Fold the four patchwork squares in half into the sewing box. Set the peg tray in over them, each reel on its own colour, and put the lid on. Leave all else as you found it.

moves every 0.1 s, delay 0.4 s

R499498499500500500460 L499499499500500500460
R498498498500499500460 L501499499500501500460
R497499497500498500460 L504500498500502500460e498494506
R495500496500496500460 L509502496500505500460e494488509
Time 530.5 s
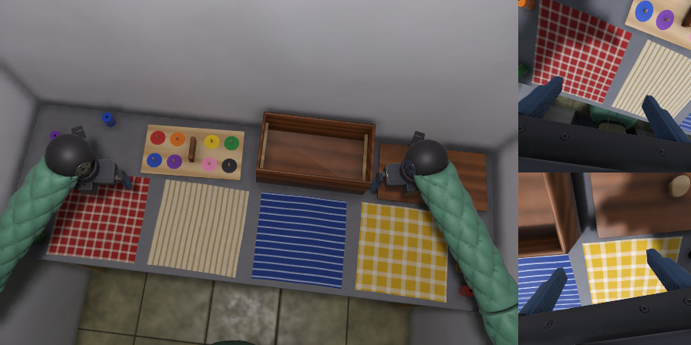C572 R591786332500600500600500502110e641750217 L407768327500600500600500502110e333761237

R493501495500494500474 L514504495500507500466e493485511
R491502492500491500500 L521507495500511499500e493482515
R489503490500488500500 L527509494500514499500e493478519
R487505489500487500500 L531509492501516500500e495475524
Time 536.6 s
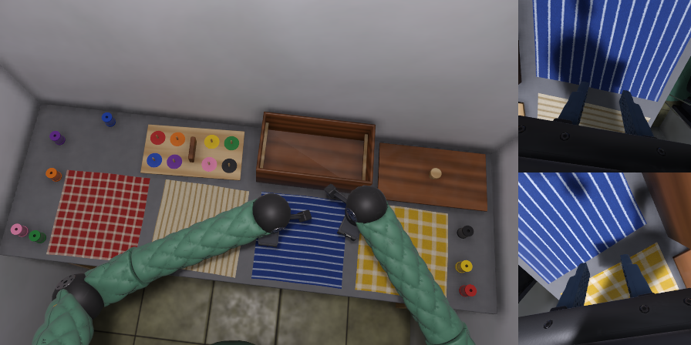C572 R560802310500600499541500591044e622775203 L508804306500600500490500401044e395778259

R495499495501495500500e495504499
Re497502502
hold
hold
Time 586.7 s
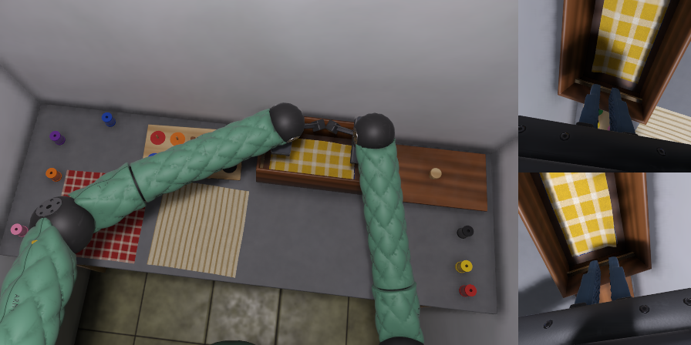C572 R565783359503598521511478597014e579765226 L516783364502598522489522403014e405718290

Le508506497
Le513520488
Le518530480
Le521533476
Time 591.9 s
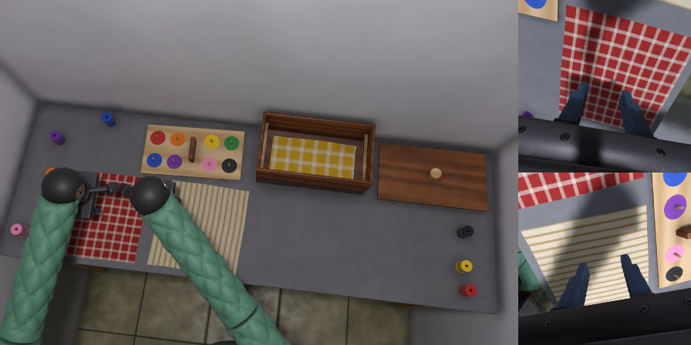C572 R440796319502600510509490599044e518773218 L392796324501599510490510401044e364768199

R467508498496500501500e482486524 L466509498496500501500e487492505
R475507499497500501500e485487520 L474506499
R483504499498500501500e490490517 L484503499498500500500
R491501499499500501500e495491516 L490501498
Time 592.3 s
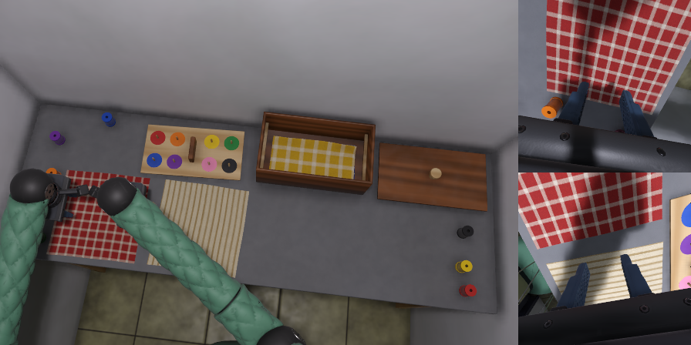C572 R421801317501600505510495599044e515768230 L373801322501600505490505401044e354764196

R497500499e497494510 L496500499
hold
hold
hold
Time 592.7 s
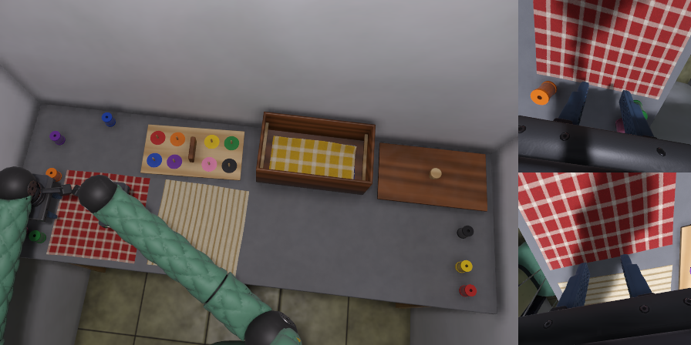C572 R411804317501600501510499600044e510764238 L363804322500600501490501401044e350762196

hold
L501498499
R502498499 L502498499
hold
L502498499
hold
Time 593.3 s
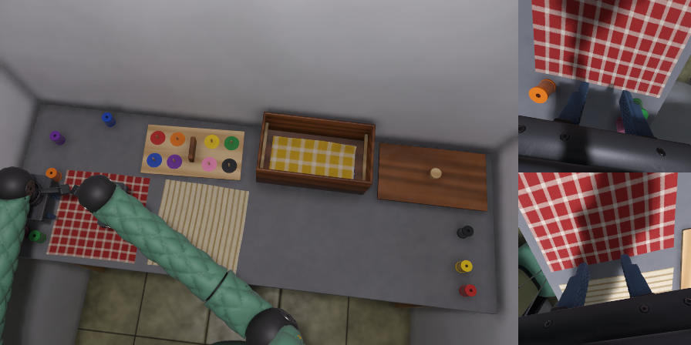C572 R411804317500600500510500600044e510763240 L362804322500600501490501401044e349761196

R501499499
hold
R501501499 L501501499
R501504499 L501504499
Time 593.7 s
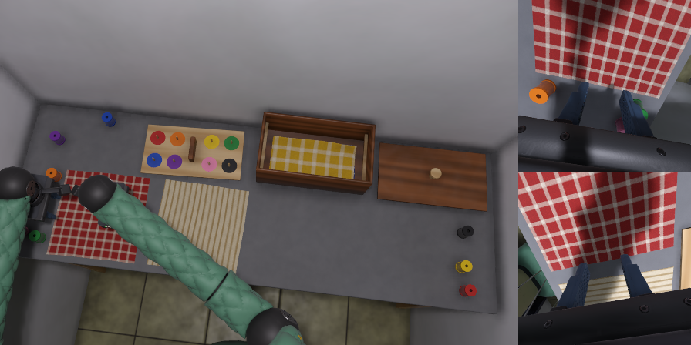C572 R411804317500600500510500600044e511763240 L362804322500600501490501401044e349761196

R501510499 L501510499
R501515499 L501515499
R502521499 L501521499500499501500
R502524499 L501524499
R501523499 L502522498
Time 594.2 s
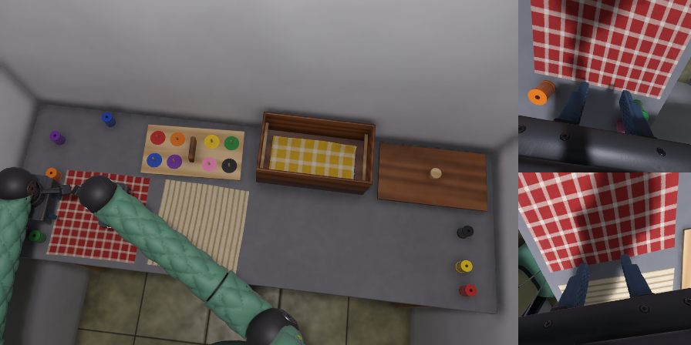C572 R411805317500600500510500600044e511763239 L362805322500600501490501401044e350762196

R501518499 L501517499500500500500
R501512499 L501512499
R501507499 L501507499
R501502499
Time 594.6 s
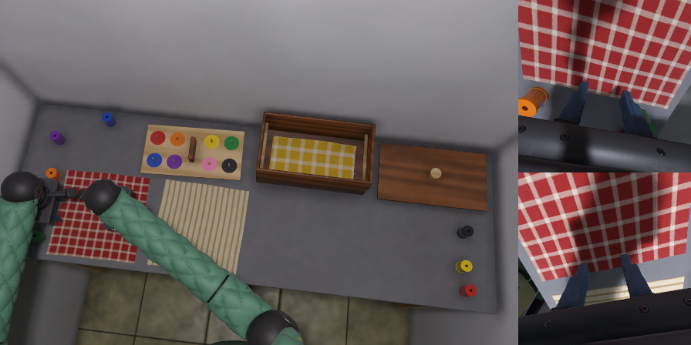C572 R411814317500600500510500600044e511764238 L362814322499600500491500400044e351762196

hold
hold
R501498499499500500500
hold
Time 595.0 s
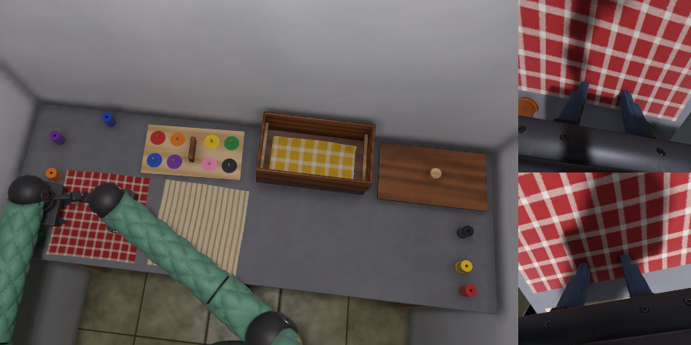C572 R411820317500600500510500600044e510764238 L362821322500600500491500400044e352763195

hold
hold
R501500499 L501500499
R501501499 L501501499
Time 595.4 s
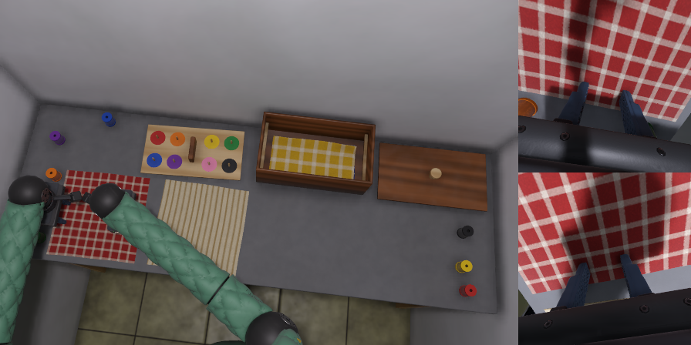C572 R411821317500600500510500600044e510764238 L362821322500600500491500400044e352763195

R501502499 L501501499
R501502499 L501501499
L501502499
hold
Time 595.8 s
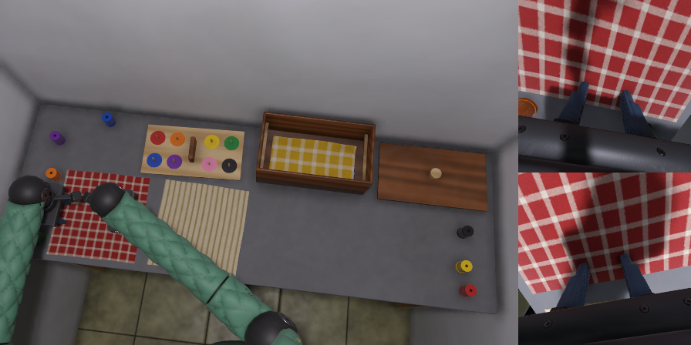C572 R411821317500600499510501600044e510764238 L362821322500600500491500400044e352763195

hold
hold
hold
R501501499500500500490 L500501499500500500490
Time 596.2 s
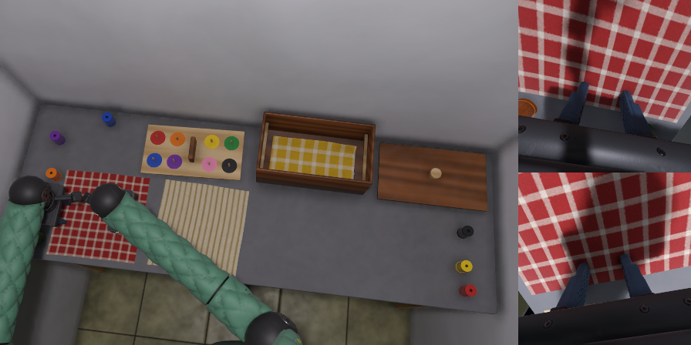C572 R411822317500600500510500600044e510764238 L362821322499600500491500400044e352763195

R501501499500500500490 L501501499500500500490
R501501499500500500490 L501501499500500500490
R501501499500500500490 L501501499500500500490
R501501499500500500490 L501501499500500500490
R501501499500500500490 L501501498500500500490
R501501499500500500490 L501502498500500500490
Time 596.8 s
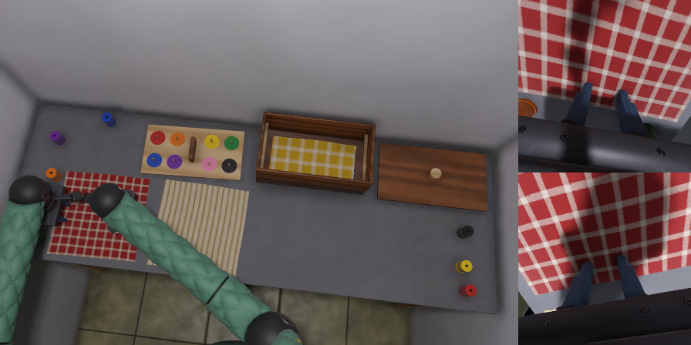C572 R411822317500600500510500600033e510764238 L362821322500600500491500400034e352763196

R501501499500500500492 L501501498500500500490
R501501499500500500493 L501501499500500501492
L501502499500500501494
R502501499500500500495 L501502499500500500500
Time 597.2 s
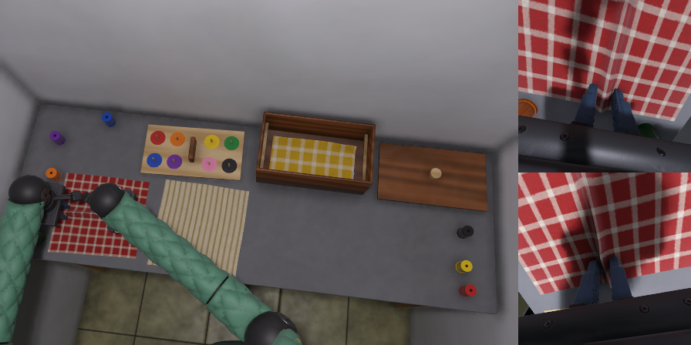C572 R411822317500600500510500600014e510764238 L362821322500600500491500400015e352763196

hold
L500501498
hold
hold
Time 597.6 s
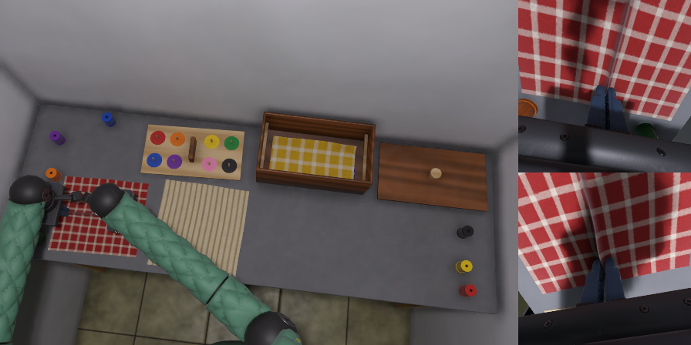C572 R411822317500600500510500600002e510764238 L362821322499600500491500400002e352763196

hold
R502502499
hold
L501502499
R502501499
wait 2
L500501498
R502502499
hold
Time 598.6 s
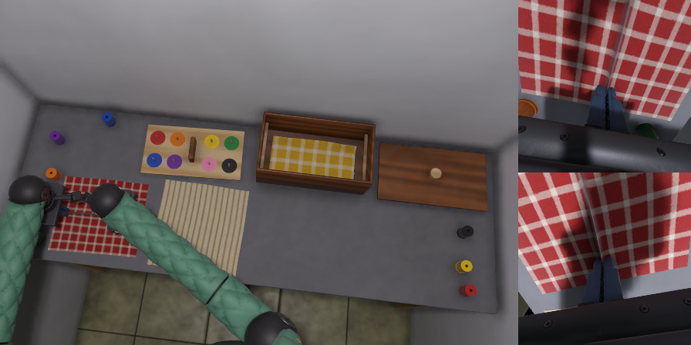C572 R411822317500600500510500600002e510764238 L362821322500600500491500400002e352763196

hold
R502501499
L501502499
hold
hold
R502502499 L501501498
hold
hold
L500502498
R502501499
hold
hold
R502502499500500500500 L501501499
hold
hold
R502501499 L501502498
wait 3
R502502499 L500501498
hold
hold
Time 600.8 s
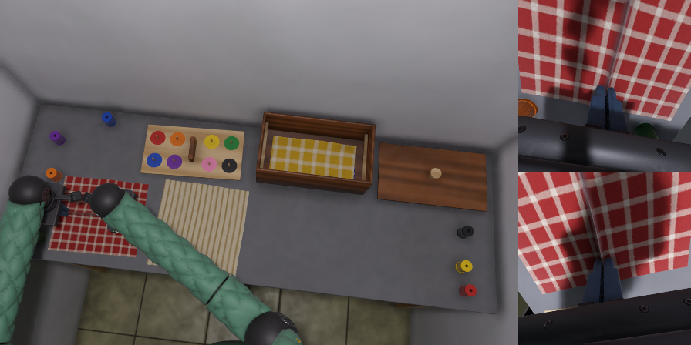C572 R411822317500600500510500600002e510764238 L362821322500600500491500400002e352763196

R502501499 L501502499
hold
hold
R502502499
L501501498
hold
hold
R502501499 L501502498
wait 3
R502499499 L501499499
R502496499501500500500 L501496498501500500500
R501490499 L501490498
R501483498502500500500 L501483498502500500500
R501476498504500500500 L501476499504500500500
R501472499504500499500 L501472499504500500500
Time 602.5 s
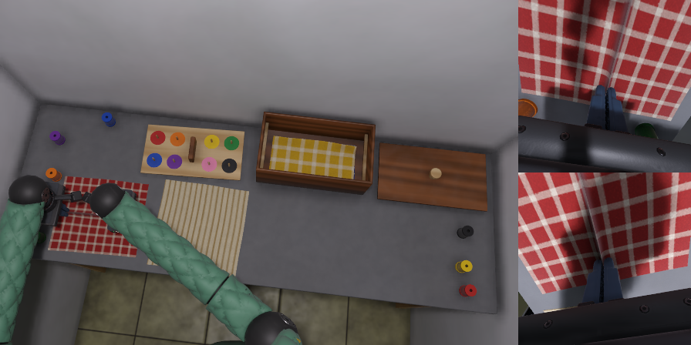C572 R411822317500600500510500600002e510764238 L362821322500600500491500400002e352763196

R501468499504500499500 L501468499504500499500e496498499
R501465500505500499500 L500466499505500499500e496498499
R501464499506500499500 L501465499505500500500e495498498
R502465499505500499500 L502465500505500500500e495497500
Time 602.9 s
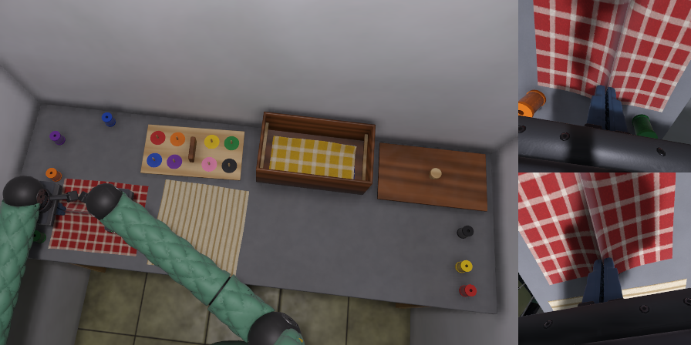C572 R411814317500600504510496599002e512765237 L362814322500600504491504401002e350762193

R507467500505500500500 L507466500505500499500e498499501
R514469501505500500500 L514469500505500499500e502501502
R526478500504500499500 L526478500504501500500e508504506
R537487500 L537487500502501500500e514507509
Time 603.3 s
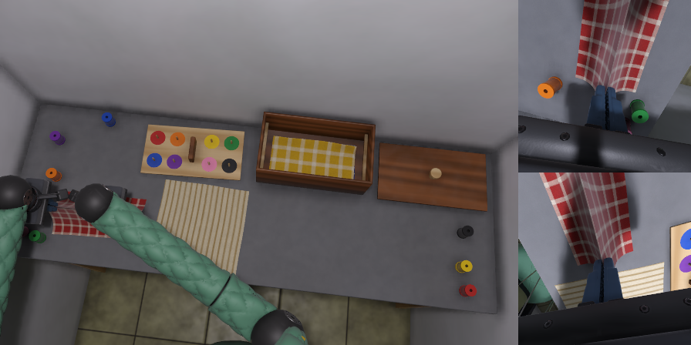C572 R411800317501599512510488599002e513764239 L363800322500599511491511401002e348761191

R545494500501500500500 L545493500e520509512
R548496500 L548495501501500500500e523510513
R550498500501500500500 L550498501e524510512
R549498500 L549498500e524510512
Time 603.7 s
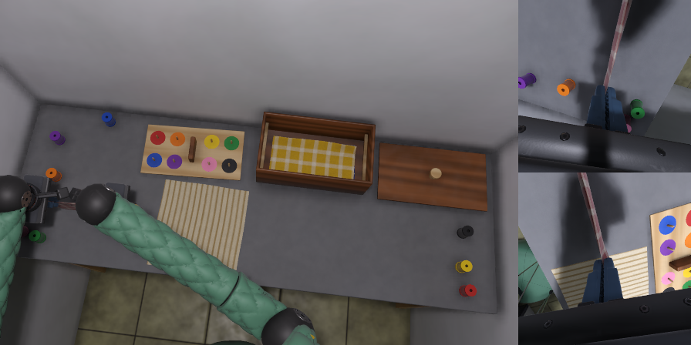C572 R419789317502598518509482598002e519765240 L370790322501598518490518402002e348762190

R548498500501500499500 L548498500501500499500e525509513
R548498500501501499500 L548498501e526509513
R549498501 L549497501501500500500e527509514
R549498500501500500500 L550497500501501500500e528508514
